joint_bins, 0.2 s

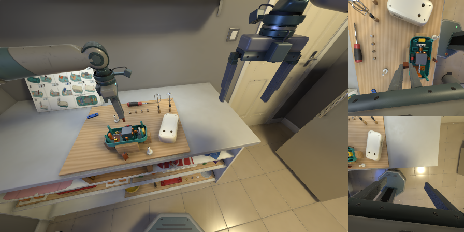R joints 126 47 -92 118 -57 100 -107, 451 -225 1194, 0 0 -100, 0 -100 0, 128. L joints 111 49 -102 113 103 -88 -6, 549 254 1031, 1 0 -100, -93 -36 -1, 19. Torso joints 677. Base. Camera 138 0 1407, 73 0 -69, 0 -100 0

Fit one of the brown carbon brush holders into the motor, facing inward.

128 128 128 128 128 128 128 255 130 120 133 146 132 129 140 0 128 128 128 128
